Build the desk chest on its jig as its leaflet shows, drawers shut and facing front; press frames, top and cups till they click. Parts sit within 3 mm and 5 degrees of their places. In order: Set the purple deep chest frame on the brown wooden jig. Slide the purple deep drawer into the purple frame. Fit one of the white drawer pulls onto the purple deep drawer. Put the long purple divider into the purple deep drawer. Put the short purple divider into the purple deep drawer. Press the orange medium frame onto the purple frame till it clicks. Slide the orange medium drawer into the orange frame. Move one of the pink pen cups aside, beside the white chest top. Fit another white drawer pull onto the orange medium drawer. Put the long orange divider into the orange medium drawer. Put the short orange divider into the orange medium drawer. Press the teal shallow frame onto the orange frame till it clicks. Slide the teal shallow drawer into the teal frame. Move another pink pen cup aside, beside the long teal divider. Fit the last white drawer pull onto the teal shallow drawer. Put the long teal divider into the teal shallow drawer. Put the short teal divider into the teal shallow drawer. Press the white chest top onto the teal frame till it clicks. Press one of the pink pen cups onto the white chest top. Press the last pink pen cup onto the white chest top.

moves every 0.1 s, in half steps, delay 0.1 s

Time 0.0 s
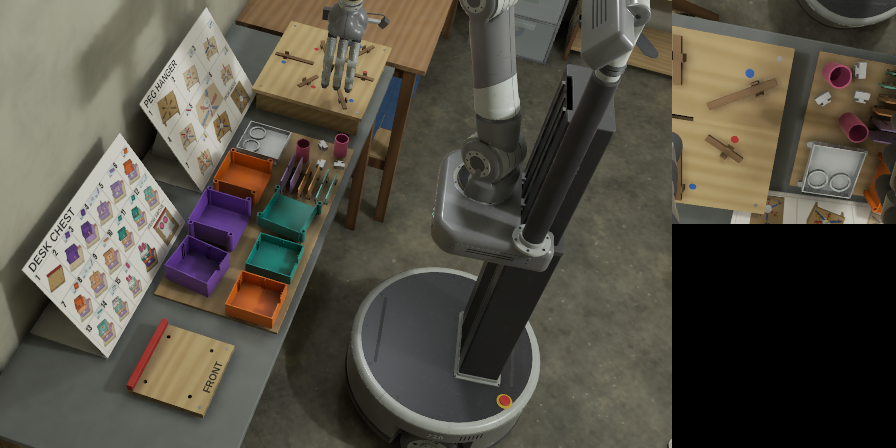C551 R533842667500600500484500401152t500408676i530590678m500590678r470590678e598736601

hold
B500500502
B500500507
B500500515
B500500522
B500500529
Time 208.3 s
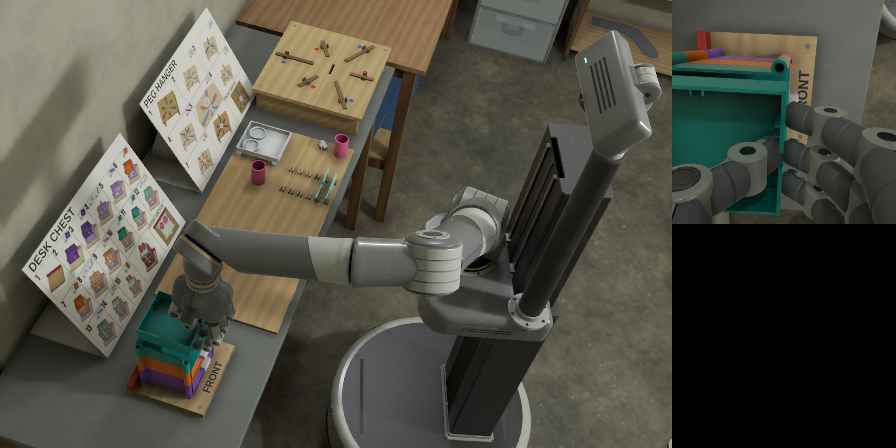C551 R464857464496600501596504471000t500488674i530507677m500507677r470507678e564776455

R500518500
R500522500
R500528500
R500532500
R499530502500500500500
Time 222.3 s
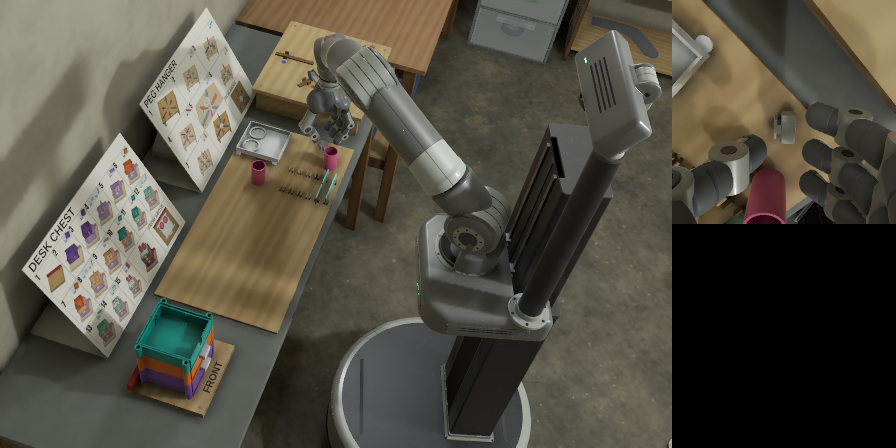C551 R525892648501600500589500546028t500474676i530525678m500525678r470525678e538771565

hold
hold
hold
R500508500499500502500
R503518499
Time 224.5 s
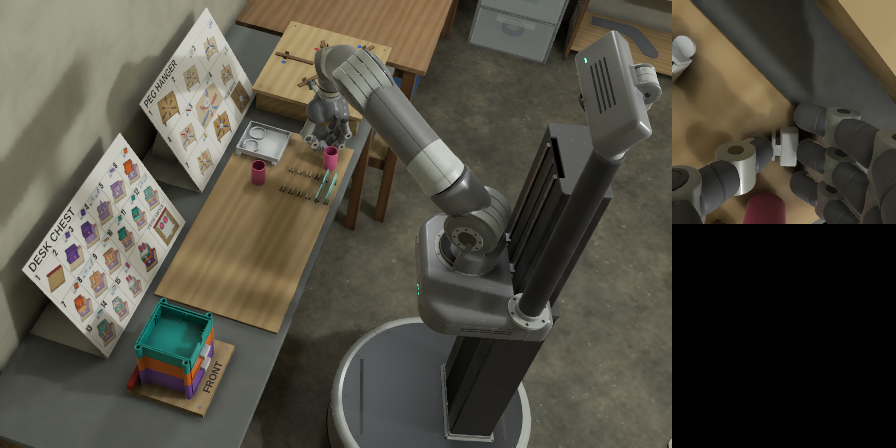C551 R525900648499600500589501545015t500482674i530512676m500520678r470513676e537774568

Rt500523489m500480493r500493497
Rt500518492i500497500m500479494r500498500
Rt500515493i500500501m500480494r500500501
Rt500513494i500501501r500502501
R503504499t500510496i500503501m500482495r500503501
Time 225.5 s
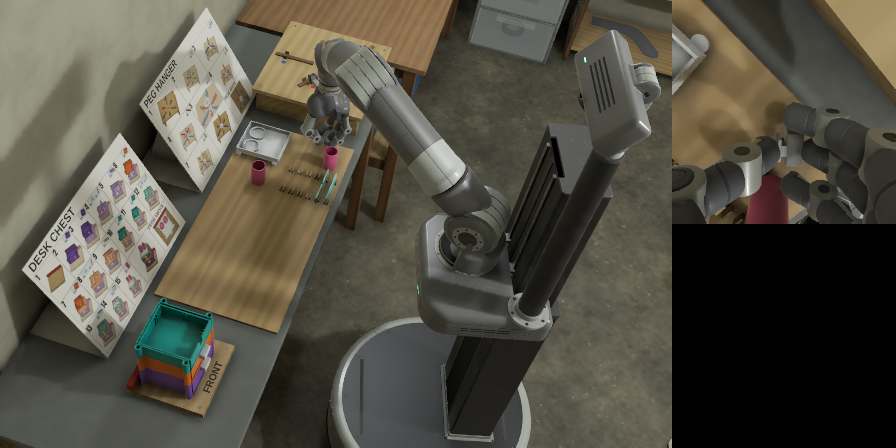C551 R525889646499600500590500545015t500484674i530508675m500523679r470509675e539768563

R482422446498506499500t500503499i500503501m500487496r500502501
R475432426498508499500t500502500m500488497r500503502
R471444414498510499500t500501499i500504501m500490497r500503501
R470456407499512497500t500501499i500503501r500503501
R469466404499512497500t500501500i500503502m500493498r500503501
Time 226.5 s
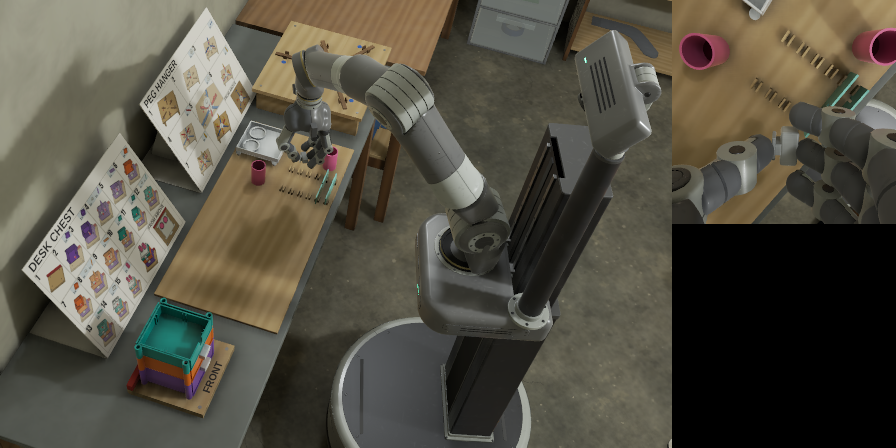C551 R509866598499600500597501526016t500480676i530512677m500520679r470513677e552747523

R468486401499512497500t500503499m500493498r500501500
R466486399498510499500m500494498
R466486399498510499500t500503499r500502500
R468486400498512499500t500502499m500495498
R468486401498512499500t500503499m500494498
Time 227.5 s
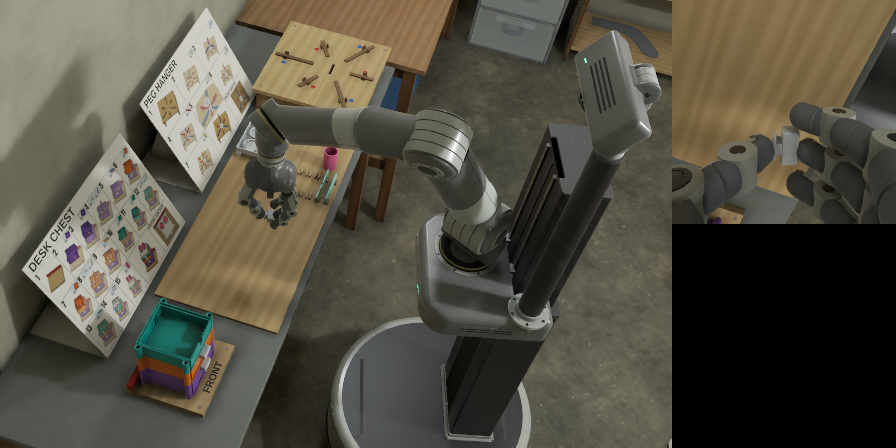C551 R491858542500600500600500504016t500480676i530513677m500520679r470514677e566746494

R468486401498512499500t500503499i500501500r500501500
R468486400498510499500t500502499m500494497
R468486400500510500500m500495498r500502500
R468486401500512500500m500494498
R466486401497512501500t500505498i500499500m500492498r500499500
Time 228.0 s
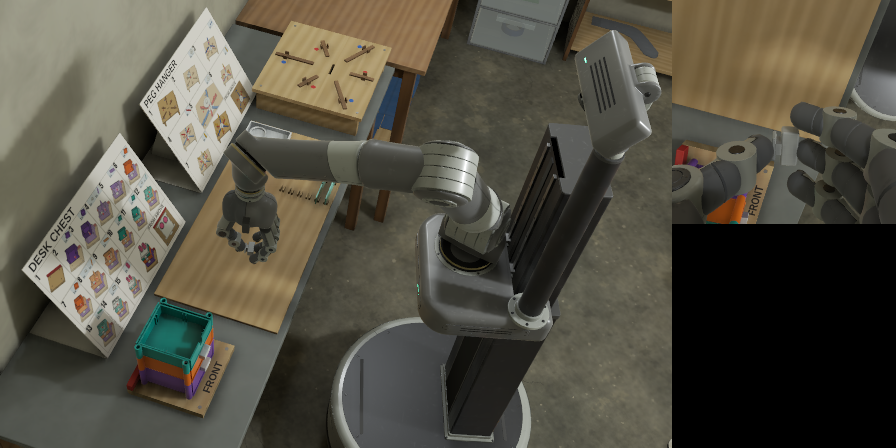C551 R482854514500600501600500492017t500480676i530513677m500520679r470515677e569751480

R466486401497512501500t500508497i500498499m500491497r500498499
R468486401498510499500t500509497i500497499m500490497r500497499
R468486401498510499500
R467486403500512500500i500499500
R468488401499512502500t500506498m500491497
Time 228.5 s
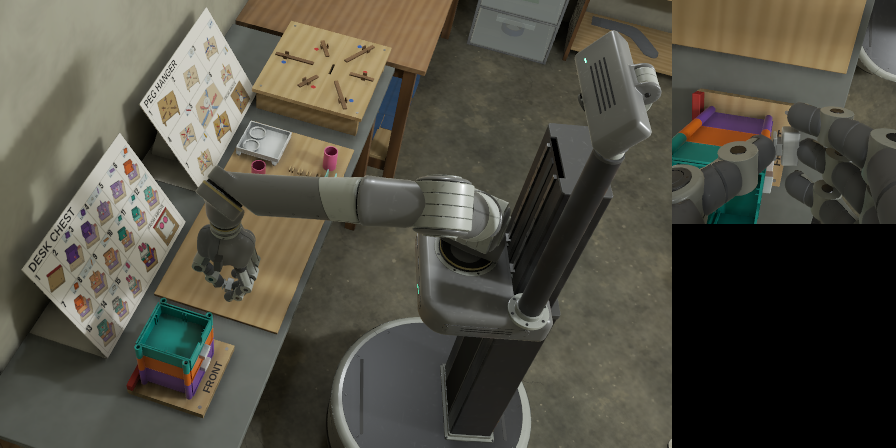C551 R472850486500600501598500481016t500481676i530511676m500520679r470512676e567759469

R468492401497510501500t500505498i500501500m500492497r500501500
R471500414498510499500t500504499i500501501r500501501
R476510430500508500500t500503499i500502501m500492498r500502501
R485522456499506502500e491534473
R493530480t500503499m500493498e496534471
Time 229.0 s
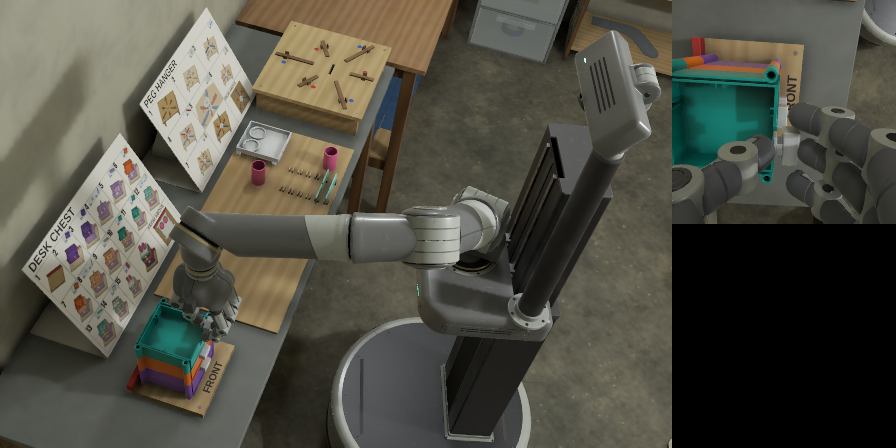C551 R465851464500600501596500472017t500481676i530512677m500520679r470514677e563770461

R498534495t500502499i500501500e498526478
R500534500m500494498r500501500e498516489
R499520502i500501500e500508496
Rt500504499m500492497
Rt500506498i500499500m500491497r500499500
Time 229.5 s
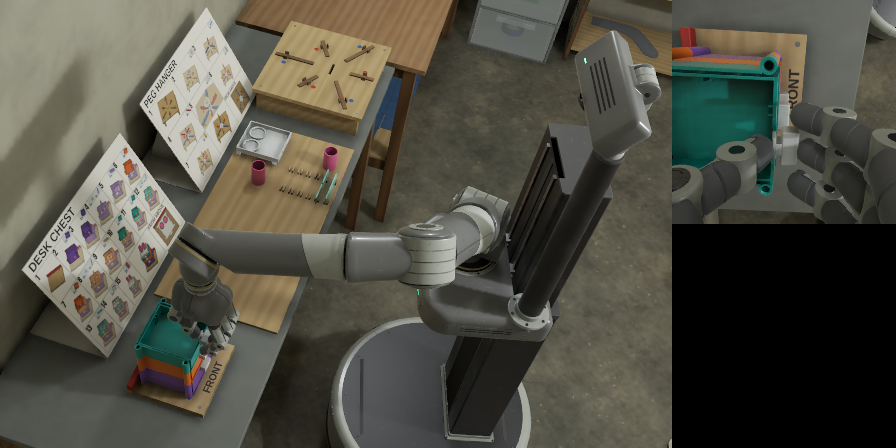C551 R465858463500600500596500472017t500480676i530514677m500520679r470515677e563774457

Rt500507498r500498500
R500500500t500508497i500498499m500491497
R499504502499500497500t500507498
R497506503t500505499m500492498
R497508503499498497500t500504499i500501501m500493498r500501500
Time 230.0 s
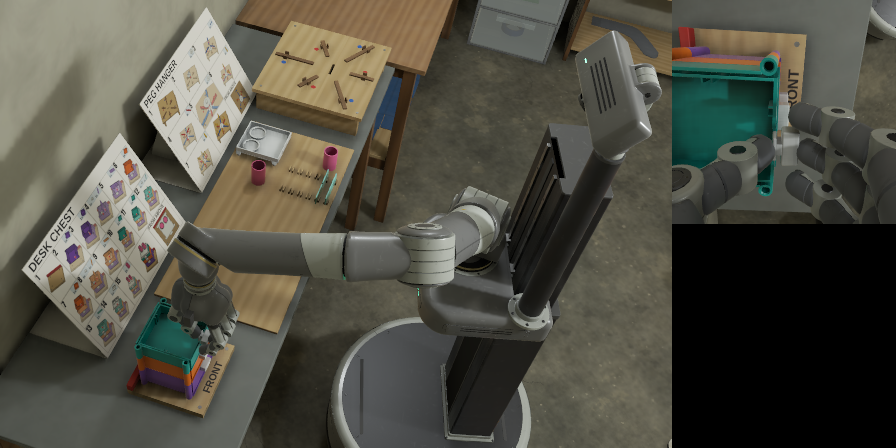C551 R465858464501600500596499472016t500481676i530512677m500520679r470513677e562774458

R497508501500498496500t500503499
R497508501t500502499i500502501m500494498r500502500
R497510501
R500508500m500495498
R499504502
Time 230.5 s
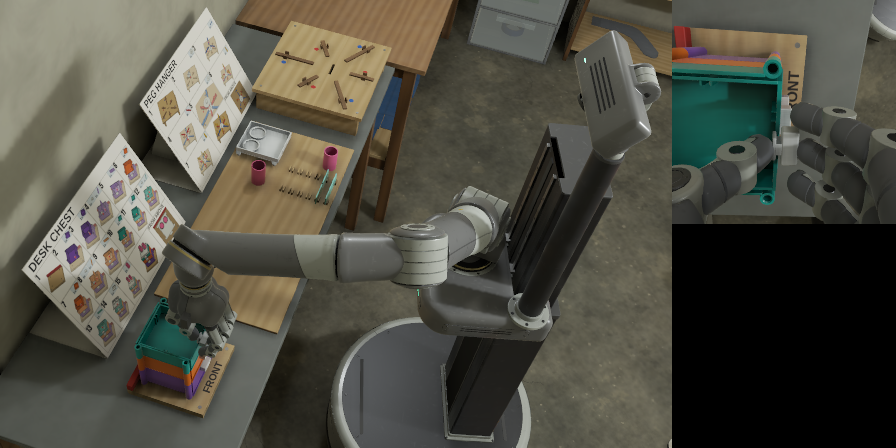C551 R464861464503600500596497473017t500480676i530514678m500520679r470515677e560776458

R497502503t500503499m500493498
R495502502t500505499i500499500m500492498r500499500
R496502500t500506498i500498499m500491497r500498500
R497502501
R500506500t500505499m500493498r500499500
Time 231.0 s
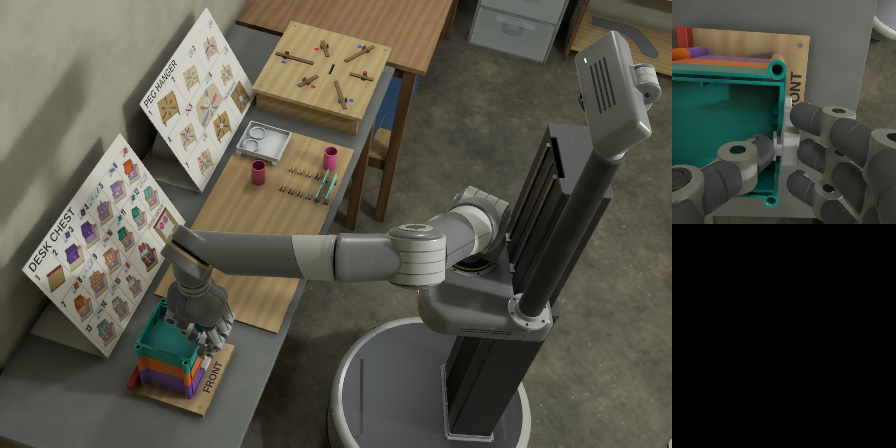C551 R463861464503600500596497473016t500481676i530512677m500520679r470513677e559776458

R502508501t500503499i500501500r500501500
R503510499t500502499m500494498
R503510499t500502499r500502500
R503510499i500502501
R502508501t500503499i500501500m500493498
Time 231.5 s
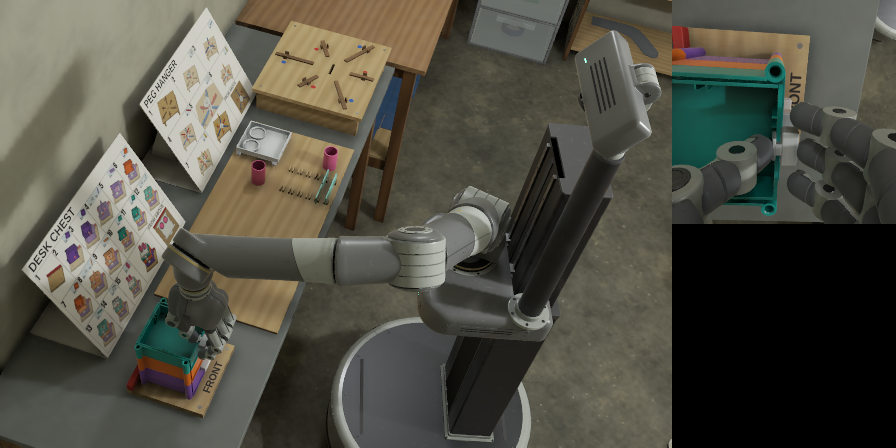C551 R464864464503600500596497473017t500479676i530513677m500520679r470515677e559777458

Rt500506498i500499500m500492498r500499500
Rt500507498r500498500
R500500500i500498499m500492497
hold
Rt500504499m500495498
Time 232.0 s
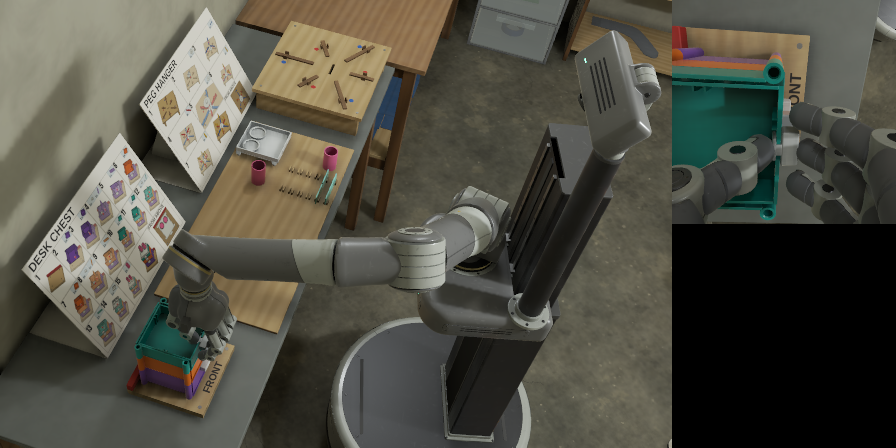C551 R464865464503600500596497473016t500480676i530512677m500520679r470513677e559777457

Rt500501500i500501501m500498500
R500498500t500499500i500502501m500501500r500501500
Rt500498500i500503501m500502500r500503500
Rt500496500i500504500m500503500r500505500
Rt500495500i500505500m500504500r500506500
Rt500493499i500510500m500505499r500509500
Ri500509501m500503499r500508501
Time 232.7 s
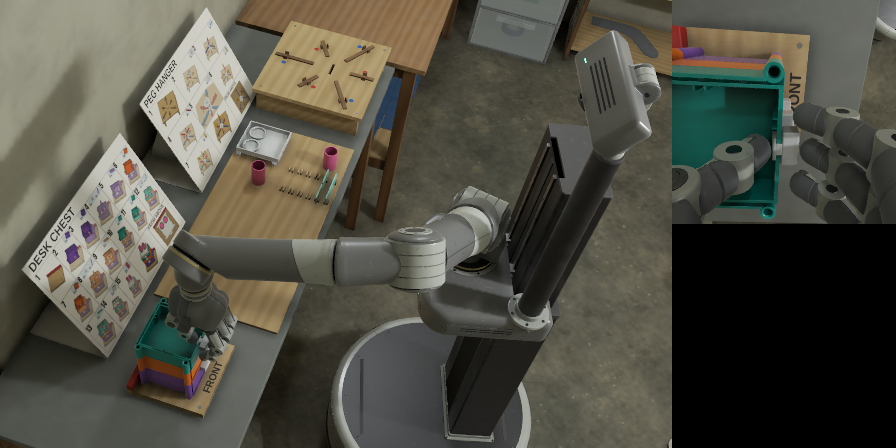C551 R464864464503600500596497473026t500476676i530517677m500524679r470519677e559777457

Rt500497500i500507501
Rt500499500
hold
Ri500501500r500501500
R500498500
R500496500
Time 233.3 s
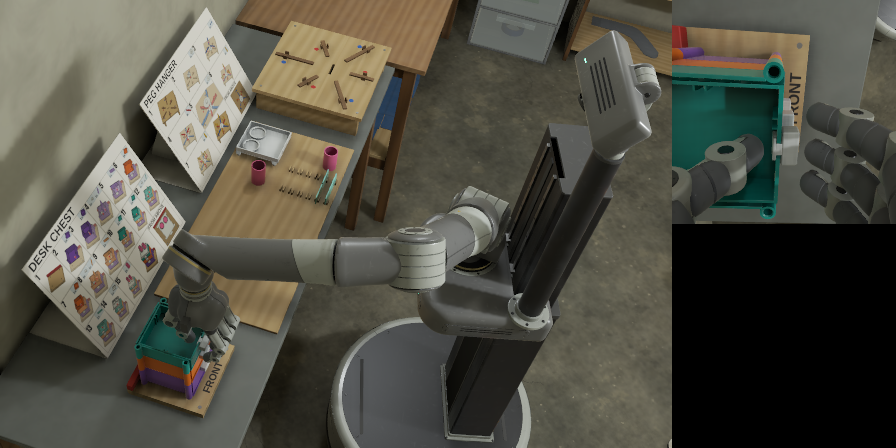C551 R464864464503600500596497473032t500472676i530526678m500526678r470526678e559777457

R500494500
R499480502
R499466502
R500464500
R500472500
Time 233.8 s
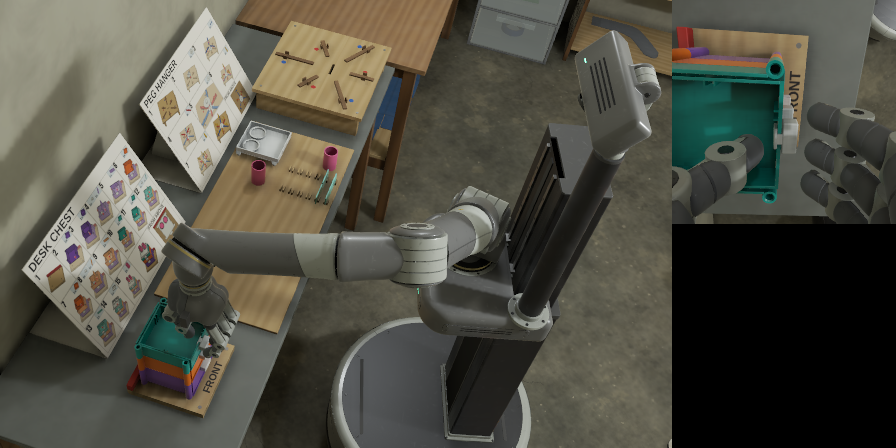C551 R464858464502600500596498473032t500472676i530526678m500527678r470526678e560775459

R500484500
hold
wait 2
Ri500501500r500501500
Rt500491504i500514503m500509503r500514503
Rt500470507i500539506m500529506r500540506
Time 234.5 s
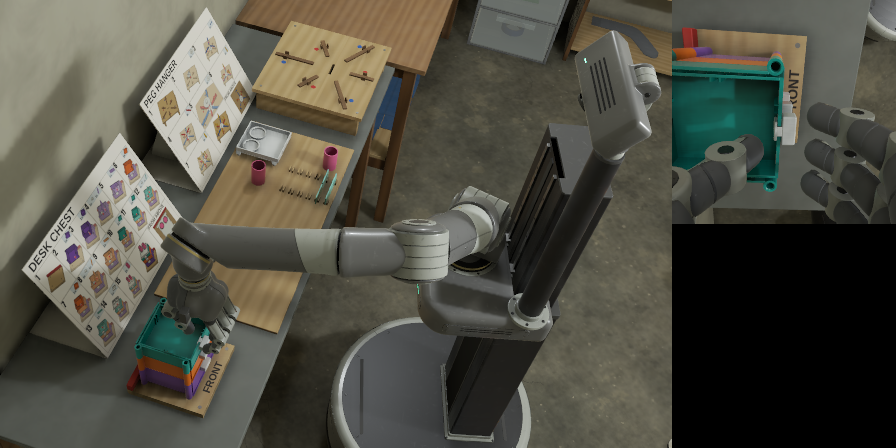C551 R464856464503600500596497473032t500472676i530527678m500527678r470527678e560774459

Rt500450504i500570495m500549503r500571495
Rt500446497i500573482m500552497r500573483
Rm500536494
Rt500477493i500523487r500524486
Rt500490496i500514490r500510492
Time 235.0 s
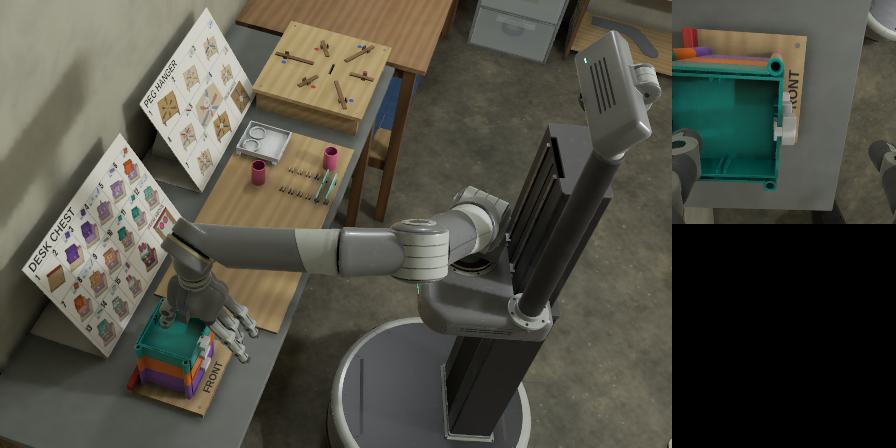C551 R464856464503600500596497473150t500414679i530611667m500587680r470612668e560774459

Rt500496498i500510492m500502499r500506495
R500498500t500502499i500509493m500497499r500509492
R502492501t500511499m500489499r500509492
R502486501i500503498m500489500
R502480505t500510499m500489499
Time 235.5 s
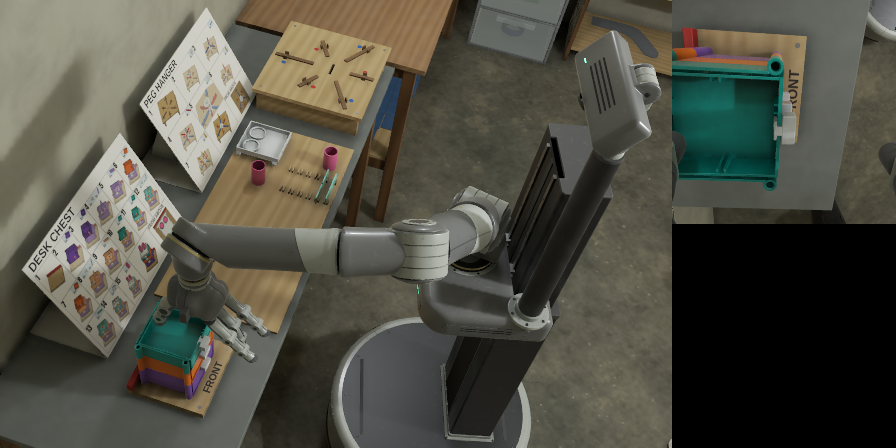C551 R464855464503600500596497473143t500415677i530624657m500582678r470620661e560773460

R503474510t500508500m500489500
R506474517t500508500m500489500
R509476525t500507500m500488500
R516482536t500507500m500488500
R519488546499500497500t500507500m500488500
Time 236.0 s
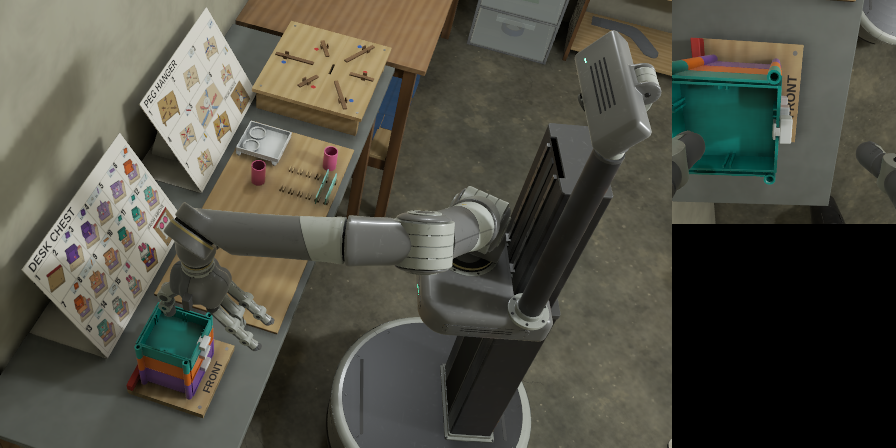C551 R466848469502600499596498473114t500427676i530625657m500564678r470620661e563768463

R523494556t500508500m500488500
R525500563t500508500m500488500
R527506562501502498500t500509500m500488500
R527510564t500509500m500488500
R526512566501500498500t500510500m500488500
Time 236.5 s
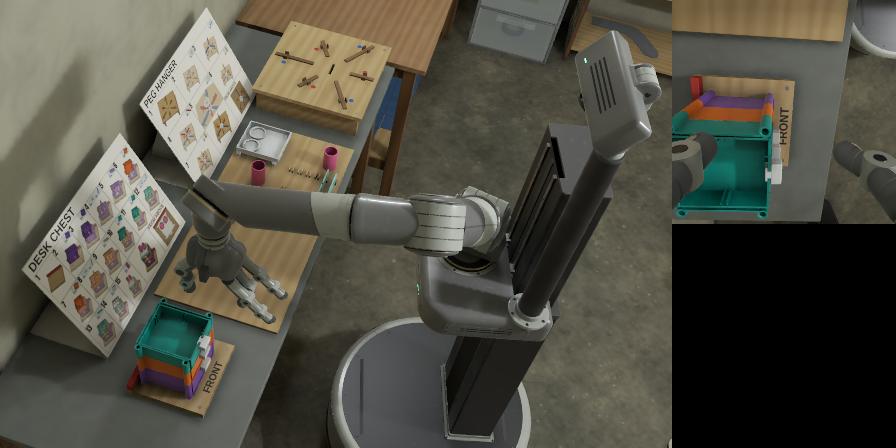C551 R473848485504600499596496472085t500438676i530625657m500546678r470620661e566762467

R527512564499500497500t500510500m500488500
R527514564t500510500m500488500
R525516563501500496500t500511500m500488500
R527516564t500511500m500488500
R527516564501500498500t500512500m500488500
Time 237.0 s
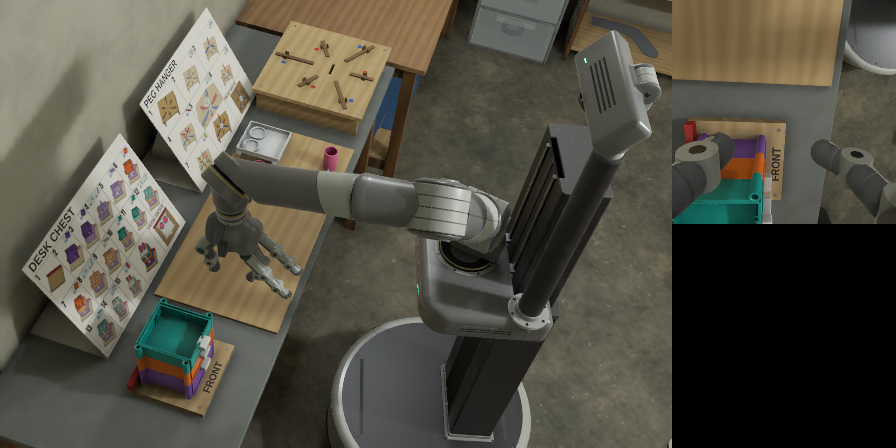C551 R480852503506600498596494472053t500452676i530625657m500528678r470620661e566758472

R527514564t500512500m500495500
R525514563501500498500t500513500m500494500
R525516563t500513500
R527516564501500498500t500514500
R527514564499502497500t500513500
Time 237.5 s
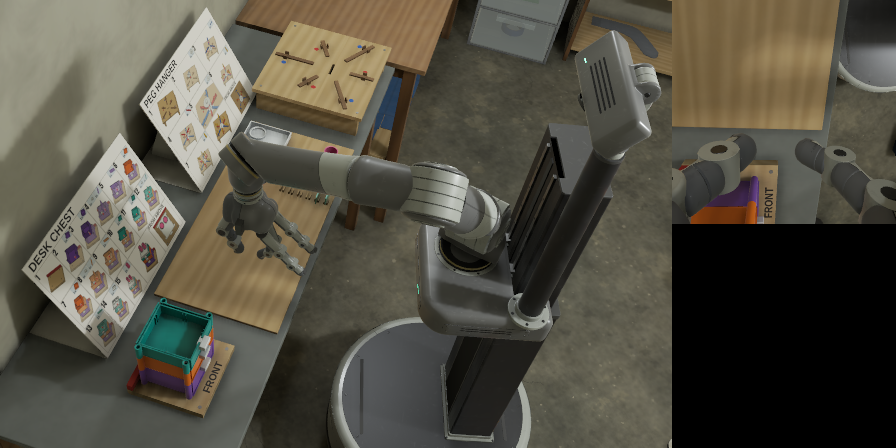C551 R487857521507600498596493473025t500470677i530625657m500518678r470620661e564755478

R525514563t500509497i500498502m500487495r500503497
R527516564501500498500t500504499i500500499m500499500r500505496
R527516564t500503500m500502501r500503497
R527516564501500498500m500506502
R525516563i500503497r500505496
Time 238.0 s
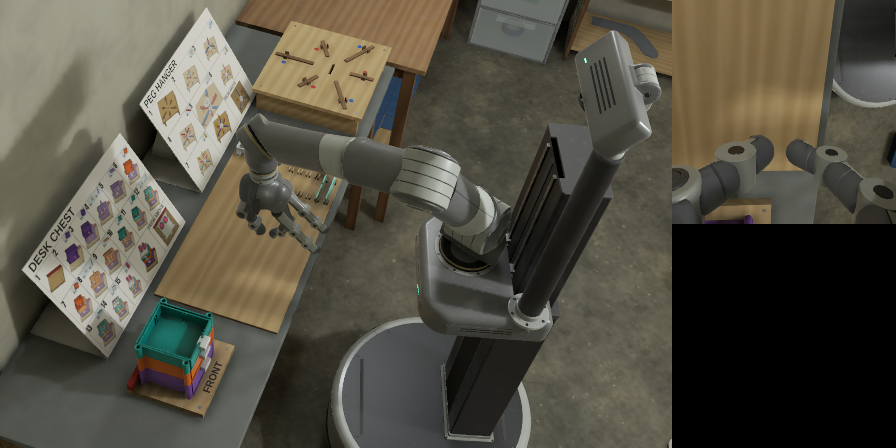C551 R495861539508600497596491472011t500480676i530621660m500514678r470620661e559753485

R525514563501500498500i500503497r500503497
R527514564i500503497
R527516564501500498500r500505496
R527516564i500503497r500505496
R527514564501502498500i500506495
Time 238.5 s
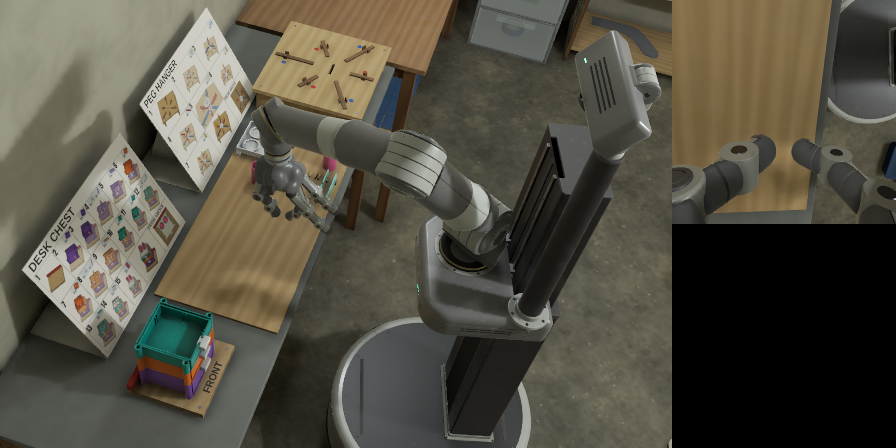C551 R502866557510599497596489472012t500481676i530619662m500516678r470620661e553753493

R527514564r500503497
R525516563501500498500i500505496
R525516563i500503497
R527516564500500500500
R527514564498500499500
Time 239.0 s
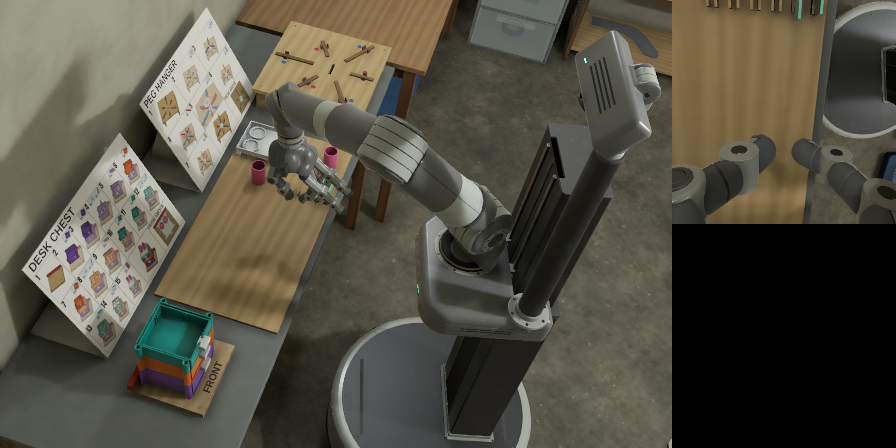C551 R509870575512599497595488472012t500481676i530624658m500516678r470624657e545755504

R525514563
R525516563501500498500
R527516564
R527516564
R525518563501502498500
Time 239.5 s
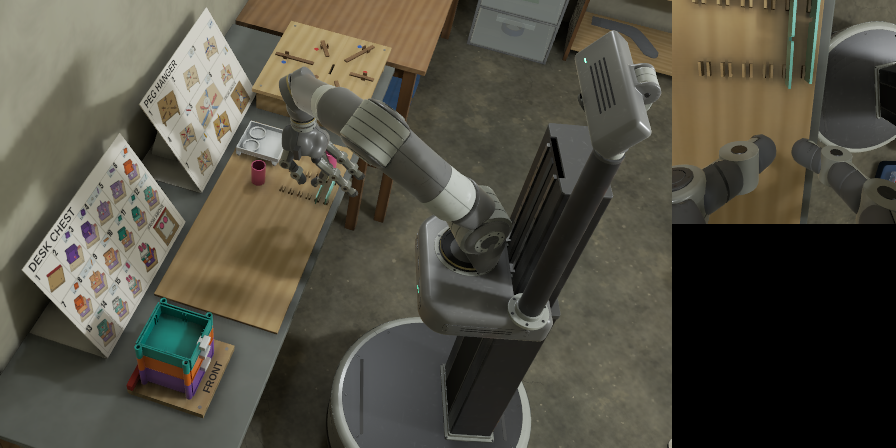C551 R516875593513599495595486472012t500481676i530625657m500516678r470624657e538759517

R525518561
R523520556501500498500
R521520551
R517522539
R510522530
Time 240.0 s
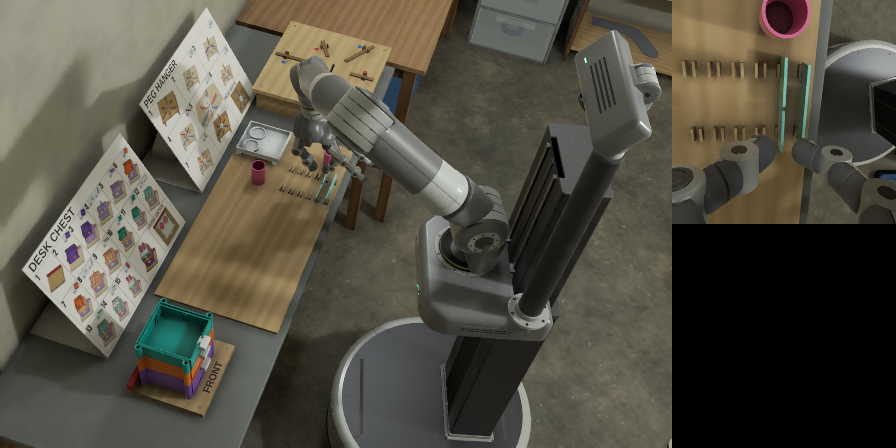C551 R523881609515599495595484472012t500481676i530625657m500516678r470624657e533764529

R506522517
R503522508
R501524503
R503526499
R501522498
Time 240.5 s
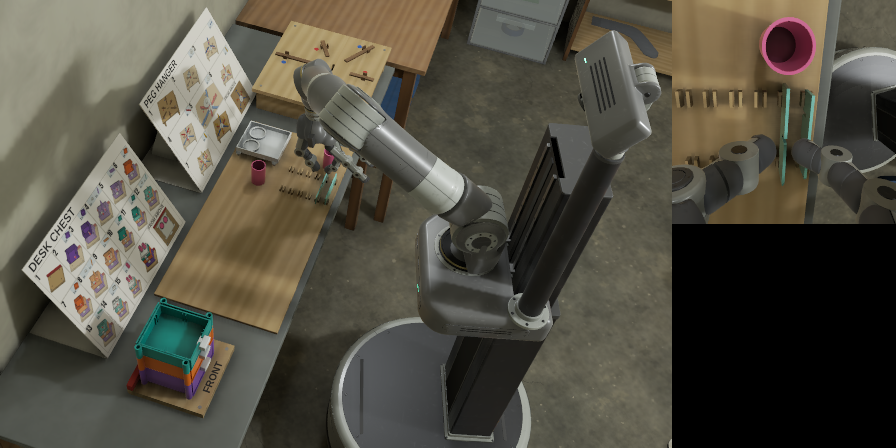C551 R524887612515599495595485472012t500481676i530625657m500516678r470624657e530768532

R500514500
R500506500
R500502500
hold
hold
R503510499
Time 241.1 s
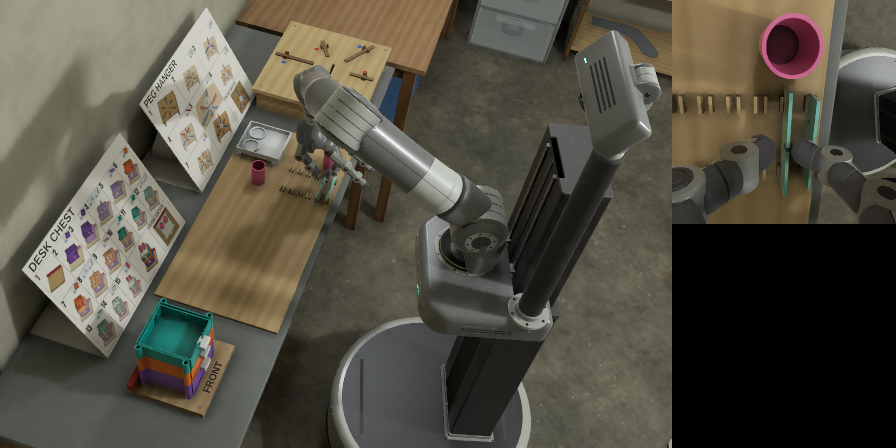C551 R524890612515599496595485472012t500481676i530625657m500516678r470624657e529769533

R505518498501500498500
R505522498e495506507
R503522497
R504514500
R503508499
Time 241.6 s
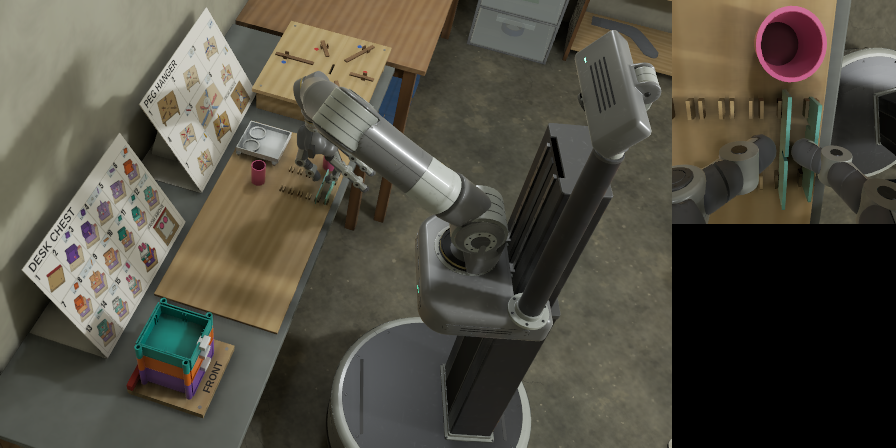C551 R525895611515599496595484472012t500481676i530625657m500516678r470624657e527771534

R496504500
R490506503
R493510502
R496510500
R497506501
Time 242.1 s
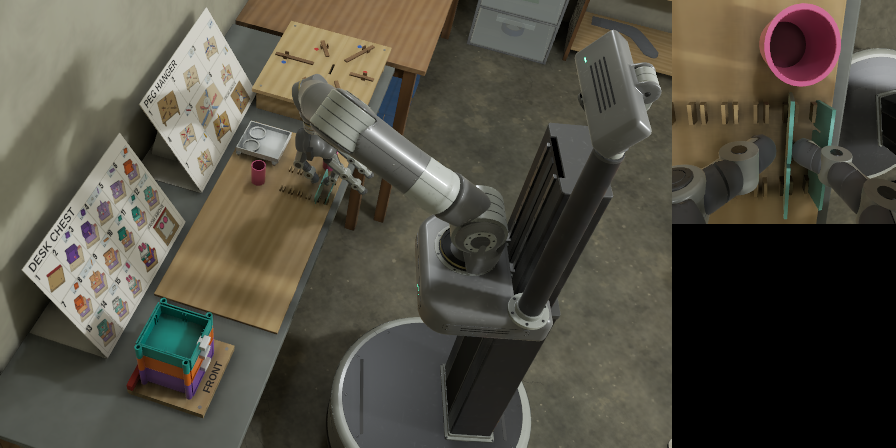C551 R524897612515599496595484472012t500481676i530625657m500516678r470624657e526772535

R500502500
hold
hold
Rt500505500m500496500
Rm500495500
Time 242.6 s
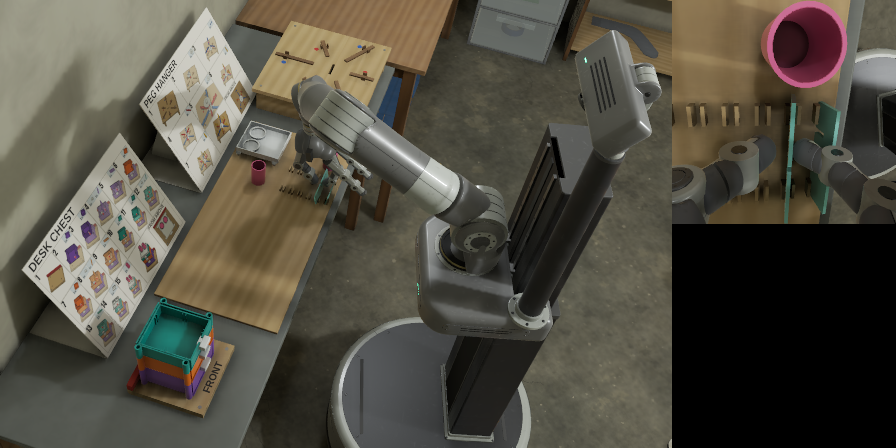C551 R524898612515599496595484472012t500482676i530625657m500517678r470624657e526772535

Rt500505500m500499500
Rt500505500
Rt500505500m500501499
Rt500507496i500498502m500485494r500498502
Rt500517490i500493506m500468484r500493506
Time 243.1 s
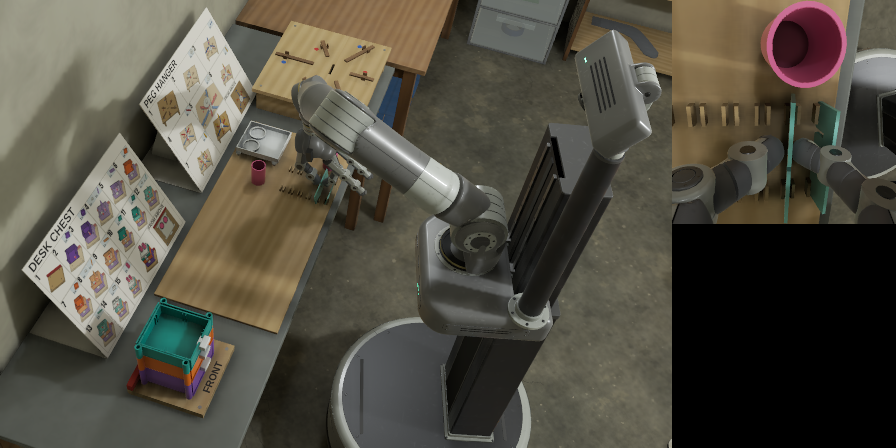C551 R524898612515599496595484472004t500489676i530625657m500516678r470624657e526772535

Rt500527483i500493506m500454471r500493506
Rt500529481i500492506m500452466r500492506
Rt500528482i500492506r500492506
Ri500492506r500492506
R497498501i500492505r500492505
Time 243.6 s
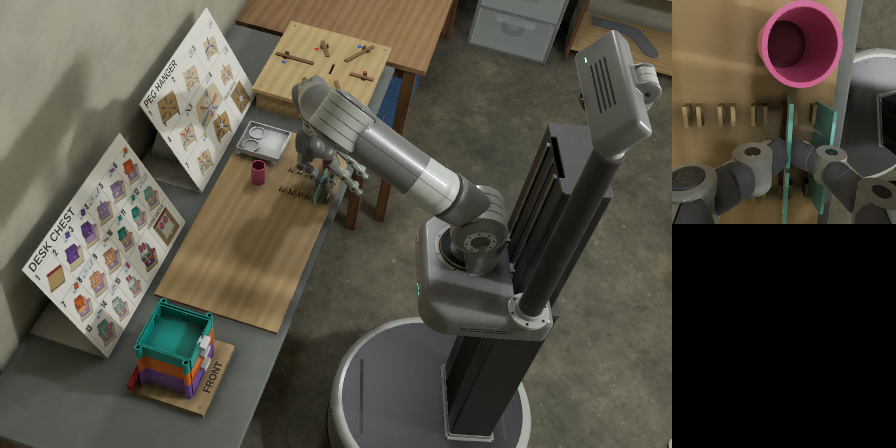C551 R524898612516599496595484472000t500493673i530614666m500512677r470614666e526773535

R497486501i500492505r500492505
R496472500500498500500i500492505r500492505
R491454490500496500500i500492505r500492505
R486442475500492500500t500527483i500492504r500493504
R475438454499484502500
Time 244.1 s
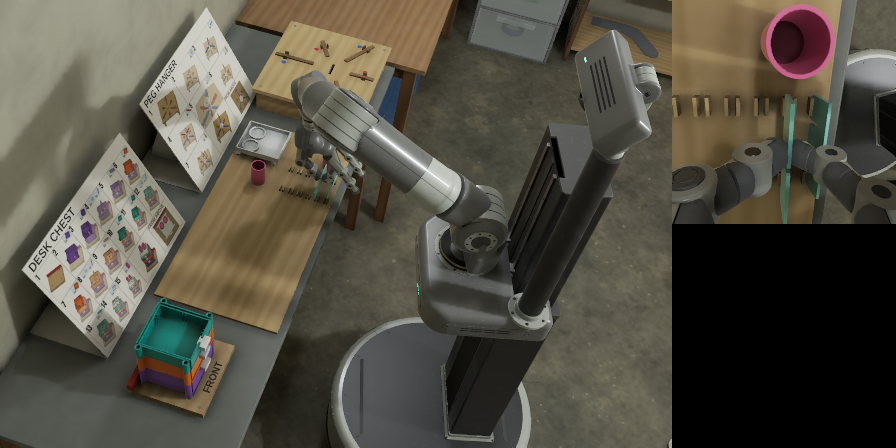C551 R523890610515599496595484474000t500493673i530602673m500511677r470601674e530767530

R463444434500478500500
R458452421500474500500i500497501
R454462415498472499500
R452468415498472499500
R451474412498472499500
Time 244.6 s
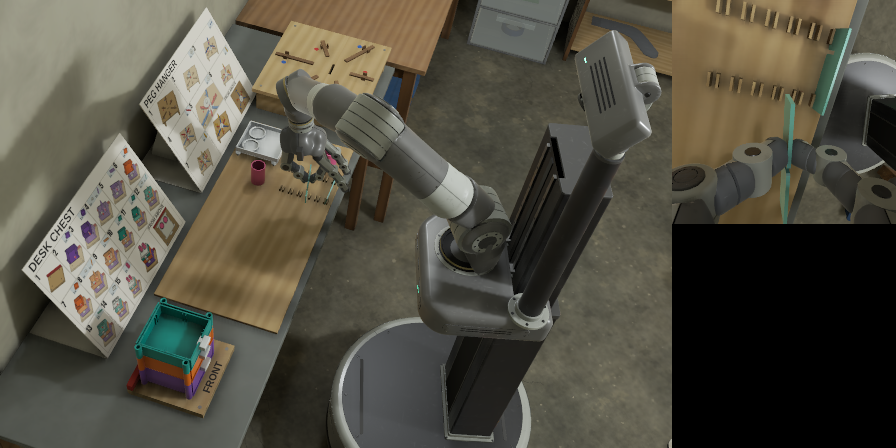C551 R512876590515599500599485497000t500493673i530595676m500511677r470599675e541757513

R451476410500472500500
R451476410500470500500
R451476412497470501500
R451476412497472501500
R451476412498472499500
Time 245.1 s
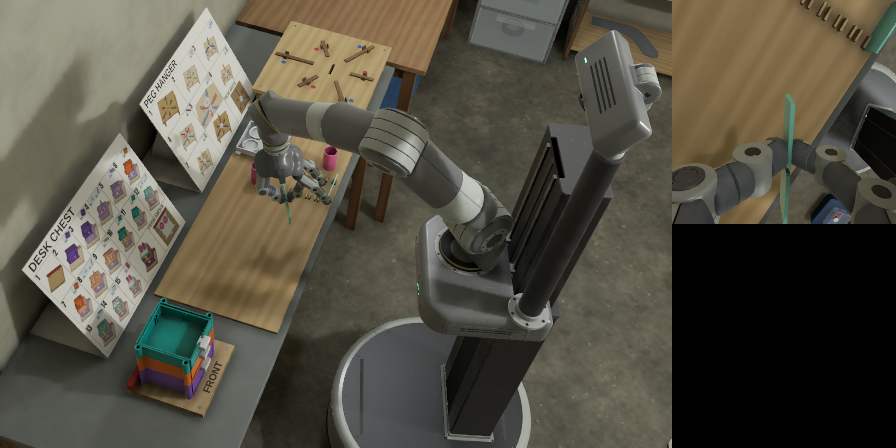C551 R498869565514599504596486524000t500493673i530595676m500511677r470599675e550752501

R451476410500472500500
R451478412499472502500
R452478413497470501500
R452476413497470501500
R451476412497470501500
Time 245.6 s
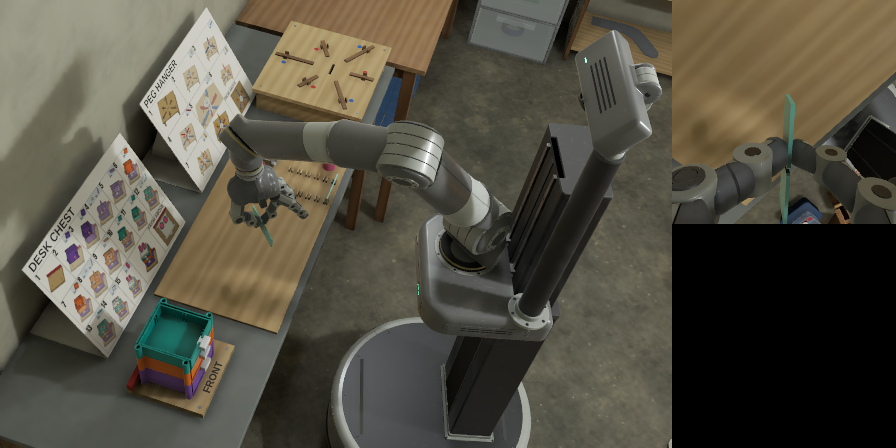C551 R484863541512599507585486550000t500493673i530595676m500511677r470599675e555752493

R451476412497472501500
R451476412500472500500
R452476413500472500500
R451476410497470501500
R451476412497470501500
